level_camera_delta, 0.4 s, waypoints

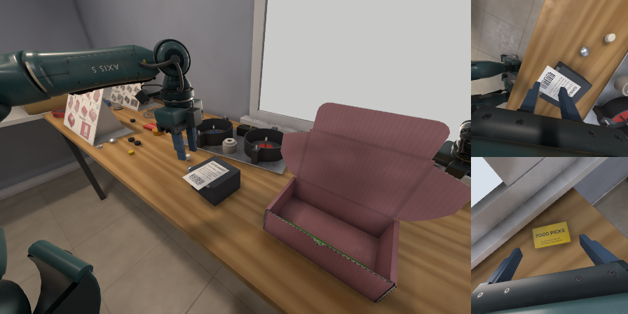R 614 326 376, 46 86 23, 44 0 -90, 109. L -124 234 386, 0 100 0, 40 1 92, 36. Base. Head 21 33. Camera 1197, 0 55 84, 100 0 0

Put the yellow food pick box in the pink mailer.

R514527504500500500500 L500500500500500500500 B500500500 E499500
